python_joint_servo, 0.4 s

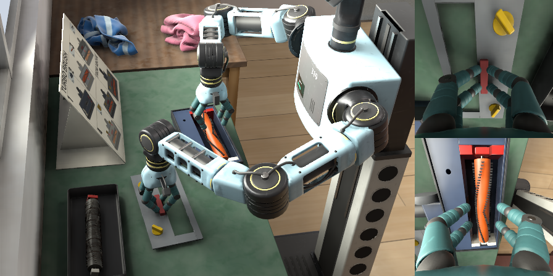R joints 69 47 -71 129 -96 103 74, 342 -133 890, -6 -2 -100, -99 -11 6, 44, tips 19 -30 131, 19 30 131, -19 30 131, -19 -29 131. L joints 75 28 -83 82 -103 89 60, 523 110 824, 0 0 -100, 99 11 0, 7, tips 19 12 130, 19 -11 131, -19 -11 131, -19 12 130. Torso joints 633. Base. Camera 629 1159 1905, -16 -76 -63, -98 18 4
right.servo_j([1.201, 0.814, -1.235, 2.253, -1.678, 1.804, 1.285])
right.gripper.move(0.044)
right.move_thumb(0.019, -0.030, 0.131)
right.move_index(0.019, 0.030, 0.131)
right.move_middle(-0.019, 0.030, 0.131)
right.move_ring(-0.019, -0.029, 0.131)
left.servo_j([1.316, 0.480, -1.444, 1.428, -1.795, 1.548, 1.046])
left.gripper.move(0.007)
left.move_thumb(0.019, 0.012, 0.130)
left.move_index(0.019, -0.011, 0.131)
left.move_middle(-0.019, -0.011, 0.131)
left.move_ring(-0.019, 0.012, 0.130)
torso.move(0.633)
base.move(0.000, 0.000, 0.000)

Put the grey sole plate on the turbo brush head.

right.servo_j([1.201, 0.814, -1.236, 2.254, -1.678, 1.804, 1.286])
left.servo_j([1.348, 0.487, -1.425, 1.445, -1.770, 1.587, 1.052])
left.gripper.move(0.000)
left.move_thumb(0.019, -0.014, 0.115)
left.move_index(0.019, 0.028, 0.102)
left.move_middle(-0.019, 0.028, 0.102)
left.move_ring(-0.019, -0.025, 0.104)
